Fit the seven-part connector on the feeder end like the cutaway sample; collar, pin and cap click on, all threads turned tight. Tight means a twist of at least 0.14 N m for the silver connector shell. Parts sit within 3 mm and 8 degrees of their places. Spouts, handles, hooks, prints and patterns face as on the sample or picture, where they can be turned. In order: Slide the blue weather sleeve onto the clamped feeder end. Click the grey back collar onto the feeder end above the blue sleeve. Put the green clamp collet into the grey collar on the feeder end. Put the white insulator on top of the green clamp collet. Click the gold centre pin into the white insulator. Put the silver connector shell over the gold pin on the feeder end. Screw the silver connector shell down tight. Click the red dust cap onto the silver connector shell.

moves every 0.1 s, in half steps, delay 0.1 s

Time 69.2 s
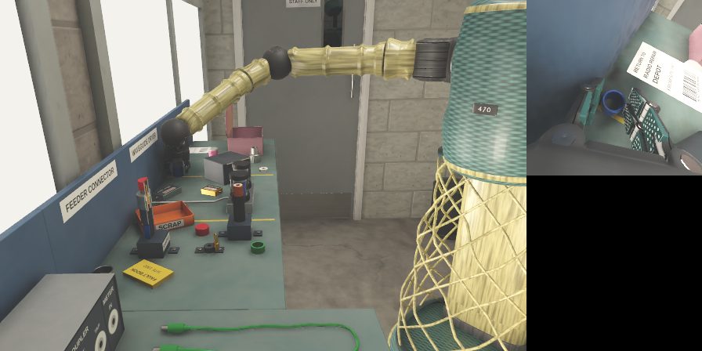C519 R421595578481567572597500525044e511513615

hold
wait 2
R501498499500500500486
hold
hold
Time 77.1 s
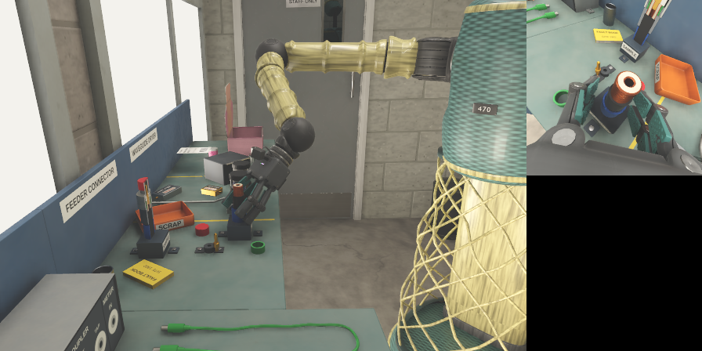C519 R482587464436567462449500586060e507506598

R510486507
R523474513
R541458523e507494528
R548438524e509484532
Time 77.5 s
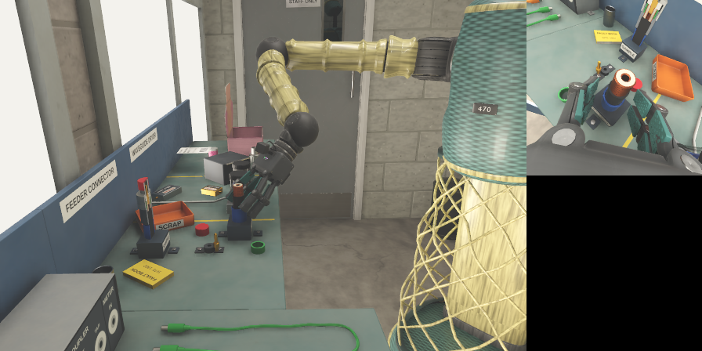C519 R487581467436567462449500586060e508505602

R541420520501504499500
R514414496503508497500
R477424463504510496500
R447442436504512496500
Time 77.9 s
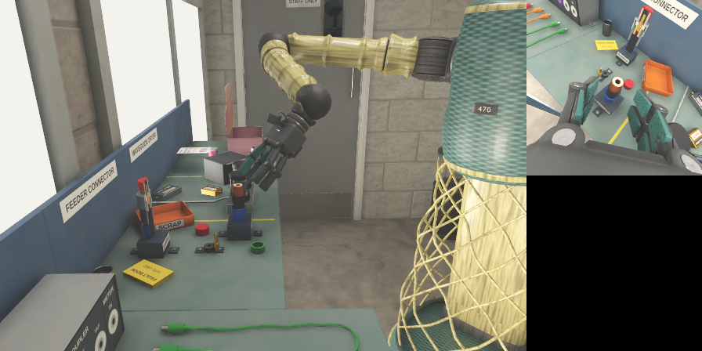C519 R490564467436569466453500588060e508497601

R433462424503514494500
R428478422504516493500e488488409
R428486422504518493500
R425496422503518494500
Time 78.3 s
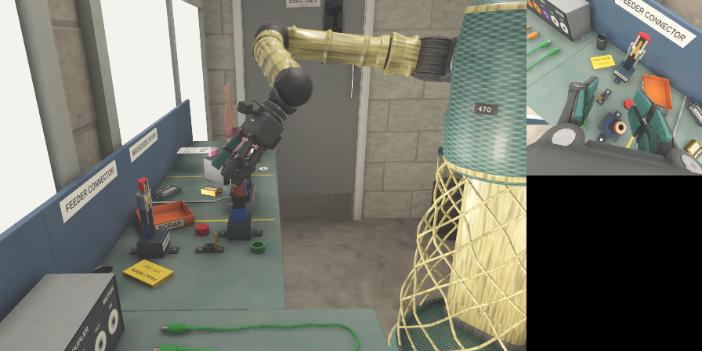C519 R474558450437573476464500593060e506493582

R425502422503518494500
R424508424502518491500
R424512424501518493500
R422516425501518493500
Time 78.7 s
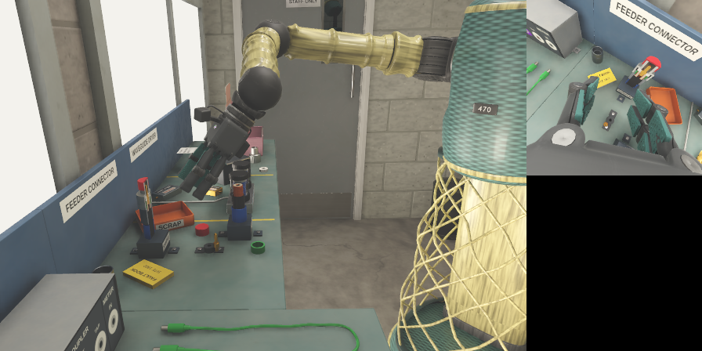C519 R457560434439578486477500597060e506493559

R424520426501518493500e514530392
R424526426500518494500
R424532429500516494500
R427536435501514496500
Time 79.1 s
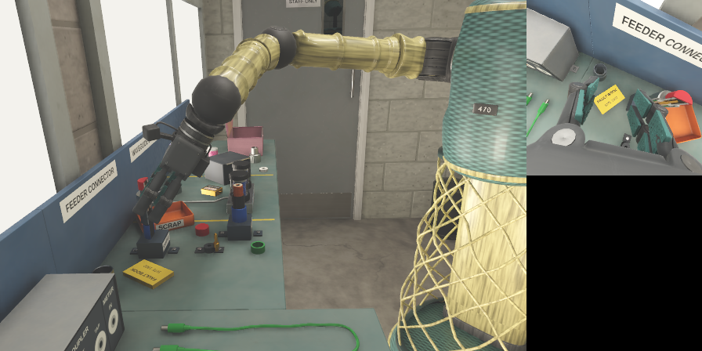C519 R440565418443582495490500600060e511500534

R432542441500512497500
R439544451499510499500
R451544464500506500500
R465540476500504500500
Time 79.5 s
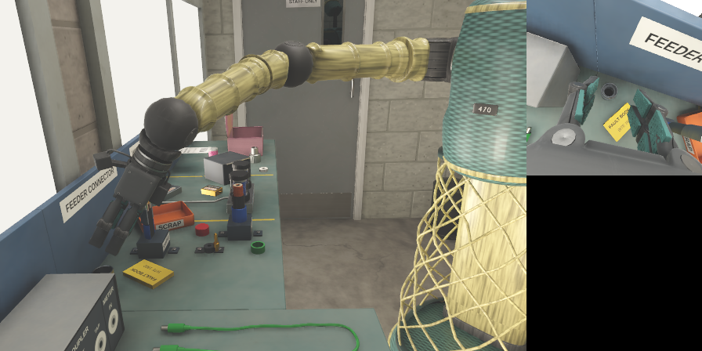C519 R427575408446584499498499600060e520511510

R478532488
R489520498
hold
hold
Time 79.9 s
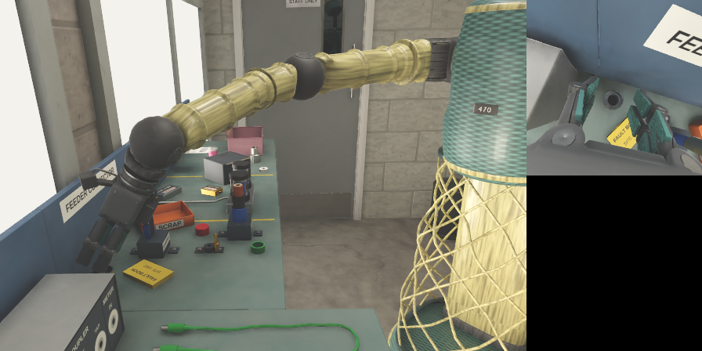C519 R424580406446584500499500600060e524515504

R501500499
hold
hold
hold
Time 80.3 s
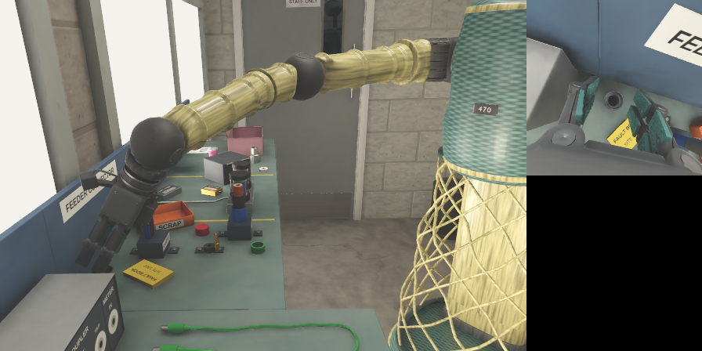C519 R424580406446584500499500600060e524516504

hold
R500500500
hold
R500500500
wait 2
R497508503
R493516507
R488526508
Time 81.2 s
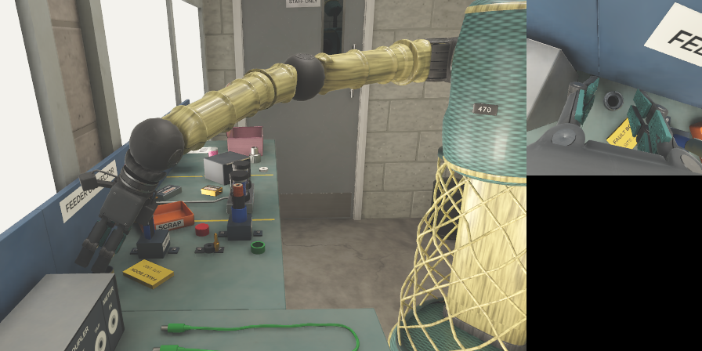C519 R423581407446584500499500600060e524517504

R483530507
R486526501
R489516501
hold
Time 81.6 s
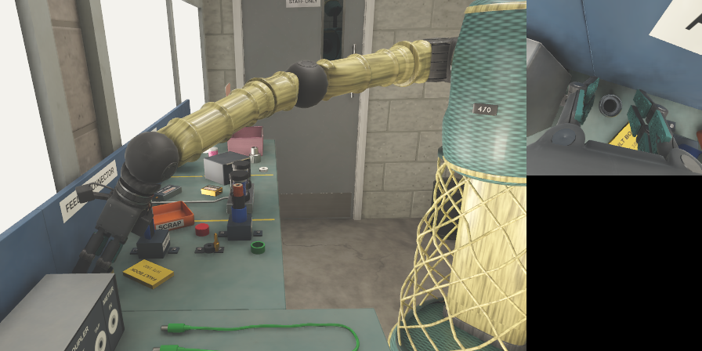C519 R420587408446584500499499600060e527521500

hold
hold
hold
hold
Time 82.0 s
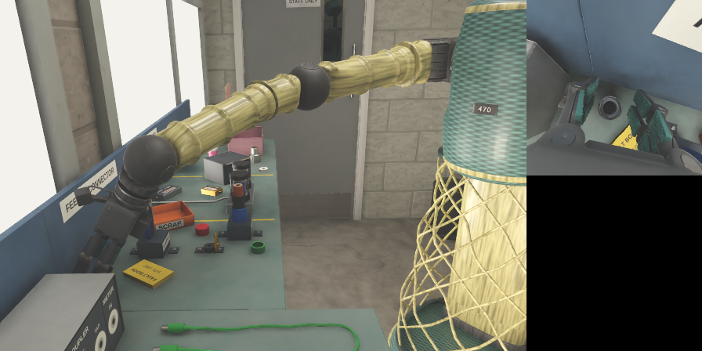C519 R420588408446584500499500600060e527521500

R501500499499500501460
R500500500499500501460
R500498500500500500460
R501498499500500500463
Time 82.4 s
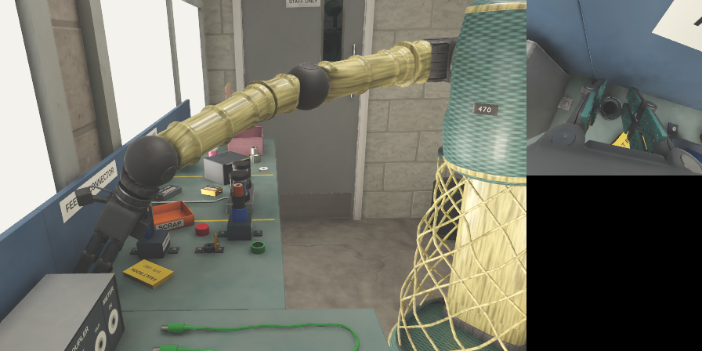C519 R420588408445584499499500600037e526521500

R501498499500500500500
hold
R504494501
R510486501
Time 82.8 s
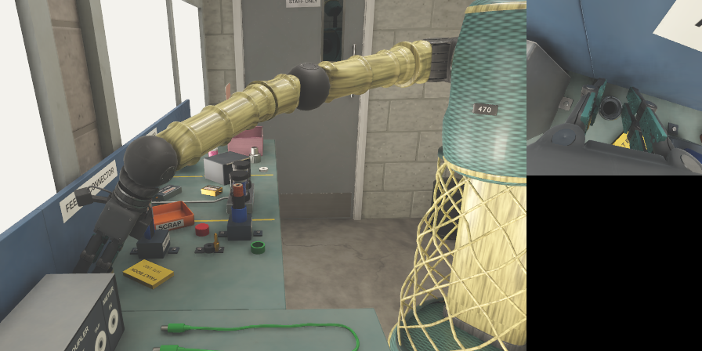C519 R420588408445584499499500600037e526521501

R521468503500498500500
R536450508500494500500
R546436520501490499500
R560432532500486497500
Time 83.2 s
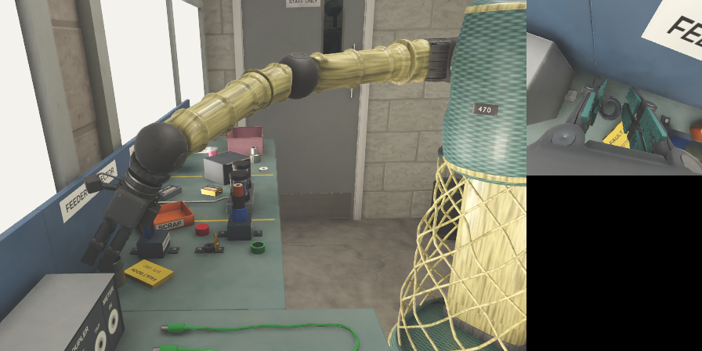C519 R427579409445583497495500600037e518512514

R567432542500484497500
R569436549501482499500e461452610
R570440554501480499500
R571446558500478497500
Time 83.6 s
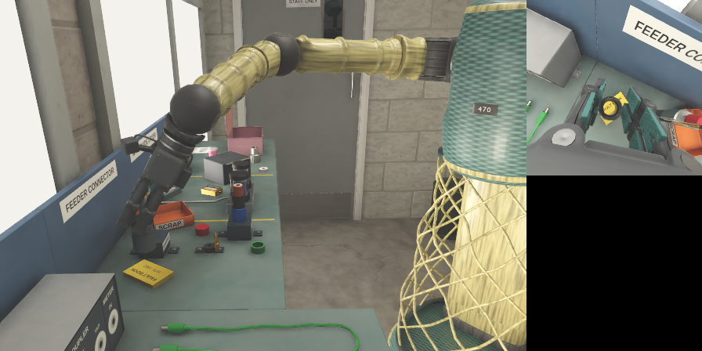C519 R442565419446583490481500598037e509500538

R572450564500478497500
R570454568501478499500
R572456570501478499500
R571460571501478499500
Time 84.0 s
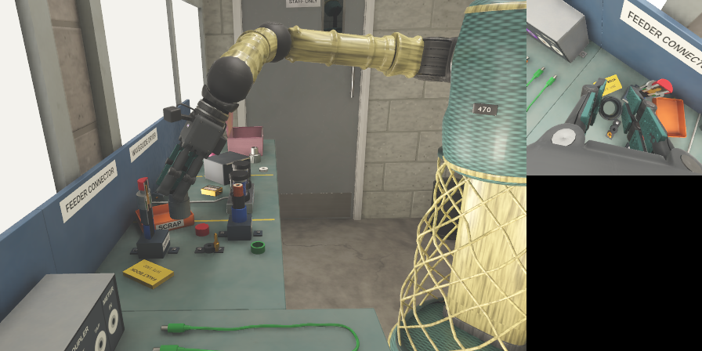C519 R457556434448583481465500594037e506493562

R571464574501478499500e499486603
R571468577501478499500e502498606
R569474575500480497500e506500602
R567480576500482497500e510498597
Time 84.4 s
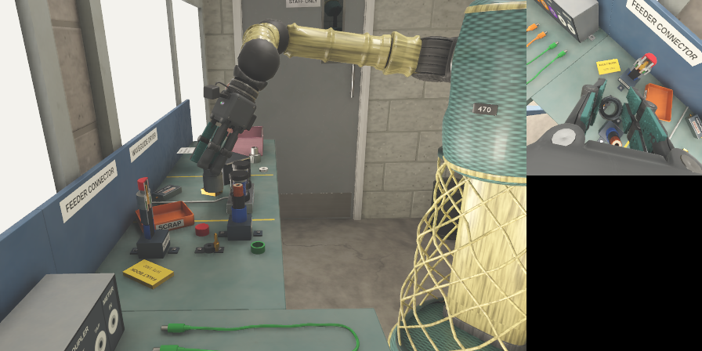C519 R472549450452584473451500587037e506491585

R564484573501482499500
R555492565500486500500
R545502554500490500500
R535510542501494499500
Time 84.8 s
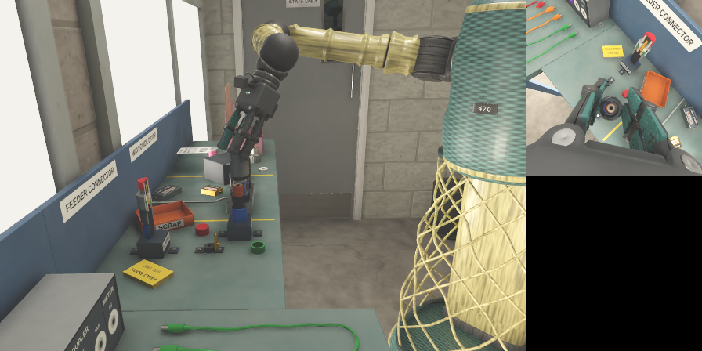C519 R484548464455583468442500581037e509492602

R523514528501496499500
R512512513
R506508505
hold
